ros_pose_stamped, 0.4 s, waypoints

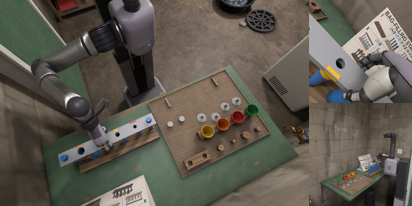R 424 -340 197, 1 3 -100, 100 -10 0, 48, tips 12 8 105, 20 68 106, 6 68 105, -8 28 55. Base. Camera 616 -201 869, -33 15 -93, 49 87 -3
pose: {position: {x: 0.4243, y: -0.3398, z: 0.1970}, orientation: {x: -0.740, y: -0.673, z: -0.014, w: 0.010}}
gripper: {position: 0.0477}
thumb: {thumb_x: 0.0122, thumb_y: 0.0079, thumb_z: 0.1046}
index: {index_x: 0.0203, index_y: 0.0682, index_z: 0.1056}
middle: {middle_x: 0.0058, middle_y: 0.0684, middle_z: 0.1054}
ring: {ring_x: -0.0080, ring_y: 0.0283, ring_z: 0.0554}
base: {forward: 0.0000, left: 0.0000, turn_left: 0.000}

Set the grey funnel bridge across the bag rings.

pose: {position: {x: 0.4249, y: -0.3401, z: 0.1953}, orientation: {x: -0.740, y: -0.673, z: -0.014, w: 0.011}}
gripper: {position: 0.0595}
thumb: {thumb_x: 0.0123, thumb_y: -0.0005, thumb_z: 0.1046}
index: {index_x: 0.0203, index_y: 0.0773, index_z: 0.1056}
middle: {middle_x: 0.0058, middle_y: 0.0775, middle_z: 0.1053}
ring: {ring_x: -0.0080, ring_y: 0.0304, ring_z: 0.0546}
base: {forward: 0.0001, left: 0.0001, turn_left: 0.000}
